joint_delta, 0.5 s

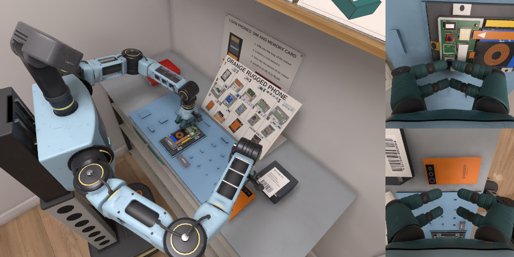R joints 91 64 -91 98 -90 89 22, 486 -326 112, 0 0 -100, -98 -20 0, 22, tips 19 -19 109, 19 19 109, -19 19 109, -19 -20 109. L joints 77 25 -88 90 -102 89 -102, 479 71 33, -1 4 -100, -98 -22 0, 6, tips 19 10 109, 19 -12 110, -19 -7 108, -19 6 108. Torso joints 647. Base. Camera 175 -588 900, 28 56 -78, 90 -44 1

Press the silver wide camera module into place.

R500499500499500500500499t500499500i500500500m500501500r500500501 L497499498498498497499494t500497498i500506496m500502499r500498499 B500500500
